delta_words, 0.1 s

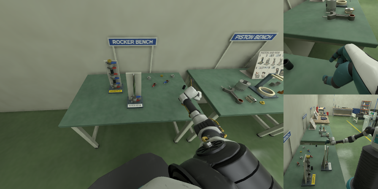R 477 629 609, 3 82 58, 100 1 -6, 26, tips 15 19 124, 16 75 125, 6 44 74, -10 41 66, -21 39 59. Base. Head -26 44. Camera 703, 1 72 70, 100 -1 0

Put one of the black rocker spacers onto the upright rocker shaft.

R right 0 tipaway 0 open 1t500499500i500499500m500500500r500500500l500500500 B514453532 E501500
